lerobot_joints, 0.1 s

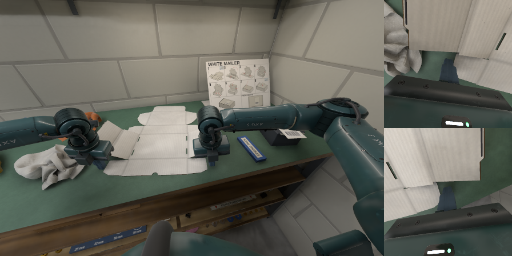R joints 89 39 -93 118 -99 95 -92, 395 -151 854, 9 -16 -98, -16 -98 14, 0. L joints 102 51 -109 109 -96 80 -132, 463 249 854, 13 11 -98, -17 -98 -14, 0. Torso joints 304. Base. Camera 113 -18 1246, 78 -16 -61, -20 -98 0
{"right_j1.pos": 88.8, "right_j2.pos": 39.0, "right_j3.pos": -92.8, "right_j4.pos": 118.3, "right_j5.pos": -99.0, "right_j6.pos": 95.4, "right_j7.pos": -91.9, "right_grip.pos": 0, "left_j1.pos": 101.7, "left_j2.pos": 51.2, "left_j3.pos": -108.6, "left_j4.pos": 109.0, "left_j5.pos": -96.2, "left_j6.pos": 80.2, "left_j7.pos": -132.2, "left_grip.pos": 0, "t1.pos": 304.2, "forward.pos": 0.0, "left.pos": 0.0, "turn_left.pos": 0.0}

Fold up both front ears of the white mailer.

{"right_j1.pos": 88.3, "right_j2.pos": 38.9, "right_j3.pos": -93.1, "right_j4.pos": 118.0, "right_j5.pos": -99.3, "right_j6.pos": 95.0, "right_j7.pos": -92.0, "right_grip.pos": 0, "left_j1.pos": 101.3, "left_j2.pos": 51.4, "left_j3.pos": -108.6, "left_j4.pos": 108.9, "left_j5.pos": -96.2, "left_j6.pos": 79.6, "left_j7.pos": -132.3, "left_grip.pos": 0, "t1.pos": 303.1, "forward.pos": 0.0, "left.pos": 0.1, "turn_left.pos": 0.0}
